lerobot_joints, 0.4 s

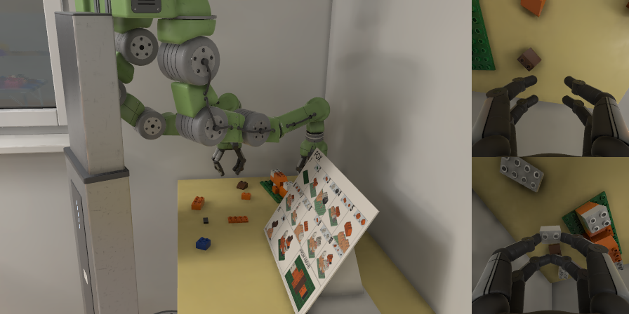R joints -13 13 52 33 149 110 24, 608 -62 82, 11 9 -99, -69 72 -1, 25, tips 18 -19 146, 18 21 146, -18 5 140, -18 -5 140. L joints -1 -37 73 67 45 -128 33, 412 193 59, 0 1 -100, -97 24 1, 42, tips 18 29 146, 18 -29 146, -18 -28 146, -18 29 146. Torso joints 696. Base. Camera -350 -1169 654, 48 82 -33, 87 -50 1
{"right_j1.pos": -12.6, "right_j2.pos": 12.7, "right_j3.pos": 52.0, "right_j4.pos": 32.5, "right_j5.pos": 148.5, "right_j6.pos": 109.5, "right_j7.pos": 23.8, "right_grip.pos": 20, "right_thumb_x.pos": 17.9, "right_thumb_y.pos": -19.4, "right_thumb_z.pos": 145.8, "right_index_x.pos": 18.4, "right_index_y.pos": 21.2, "right_index_z.pos": 146.1, "right_middle_x.pos": -18.4, "right_middle_y.pos": 4.8, "right_middle_z.pos": 140.2, "right_ring_x.pos": -18.4, "right_ring_y.pos": -4.9, "right_ring_z.pos": 140.4, "left_j1.pos": -1.1, "left_j2.pos": -37.3, "left_j3.pos": 72.5, "left_j4.pos": 67.0, "left_j5.pos": 45.3, "left_j6.pos": -128.1, "left_j7.pos": 32.9, "left_grip.pos": 33, "left_thumb_x.pos": 18.5, "left_thumb_y.pos": 29.1, "left_thumb_z.pos": 146.5, "left_index_x.pos": 18.4, "left_index_y.pos": -29.1, "left_index_z.pos": 146.5, "left_middle_x.pos": -18.4, "left_middle_y.pos": -28.3, "left_middle_z.pos": 146.1, "left_ring_x.pos": -18.4, "left_ring_y.pos": 29.1, "left_ring_z.pos": 146.1, "t1.pos": 696.2, "forward.pos": 0.0, "left.pos": 0.0, "turn_left.pos": 0.0}

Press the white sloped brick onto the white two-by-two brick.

{"right_j1.pos": -17.6, "right_j2.pos": -0.9, "right_j3.pos": 66.5, "right_j4.pos": 35.8, "right_j5.pos": 145.3, "right_j6.pos": 119.2, "right_j7.pos": -3.5, "right_grip.pos": 8, "right_thumb_x.pos": 18.0, "right_thumb_y.pos": 11.9, "right_thumb_z.pos": 130.0, "right_index_x.pos": 18.4, "right_index_y.pos": -23.2, "right_index_z.pos": 121.0, "right_middle_x.pos": -18.4, "right_middle_y.pos": -20.0, "right_middle_z.pos": 124.3, "right_ring_x.pos": -18.4, "right_ring_y.pos": 20.0, "right_ring_z.pos": 124.4, "left_j1.pos": -1.1, "left_j2.pos": -37.1, "left_j3.pos": 72.4, "left_j4.pos": 66.8, "left_j5.pos": 45.3, "left_j6.pos": -128.1, "left_j7.pos": 32.9, "left_grip.pos": 33, "left_thumb_x.pos": 18.5, "left_thumb_y.pos": 28.8, "left_thumb_z.pos": 146.0, "left_index_x.pos": 18.4, "left_index_y.pos": -29.5, "left_index_z.pos": 146.4, "left_middle_x.pos": -18.4, "left_middle_y.pos": -28.9, "left_middle_z.pos": 145.9, "left_ring_x.pos": -18.4, "left_ring_y.pos": 29.2, "left_ring_z.pos": 146.1, "t1.pos": 696.2, "forward.pos": 0.1, "left.pos": 0.0, "turn_left.pos": 0.0}
